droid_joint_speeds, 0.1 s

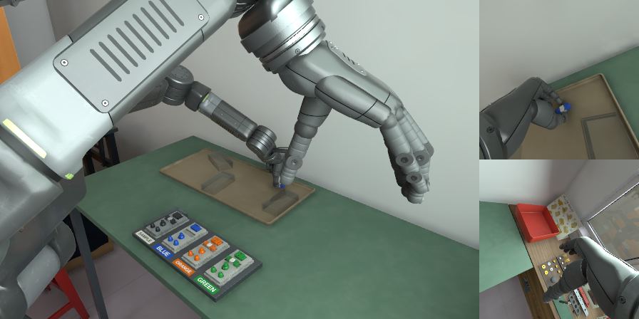R joints 119 32 -78 75 -101 93 -138, 580 -179 472, 0 0 -100, 100 0 0, 96, tips 15 -12 123, 21 106 124, 4 106 125, -13 107 122, -28 104 102. L joints 90 67 -117 80 49 -62 106, 483 581 23, 1 2 -100, -32 -95 -3, 11, tips 15 -28 125, 15 -66 126, 7 -43 71, -10 -40 63, -22 -39 56. Torso joints 254. Base. Camera 529 -522 661, -14 88 -45, 99 14 -3

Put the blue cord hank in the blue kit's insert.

[0.00, 0.00, 0.00, 0.00, 0.00, 0.00, 0.00, 0.00, 0.000, 0.000, 0.000, 0.000, 0.000, 0.000, 0.000, 0.000, 0.000, 0.000, 0.000, 0.000, 0.000, 0.000, 0.000, 0.00, 0.00, 0.00, 0.00, 0.00, 0.00, 0.00, 0.89, 0.000, 0.000, 0.000, 0.000, 0.000, 0.000, 0.000, 0.000, 0.000, 0.000, 0.000, 0.000, 0.000, 0.000, 0.000, 0.000, 0.000, 0.000, 0.00]
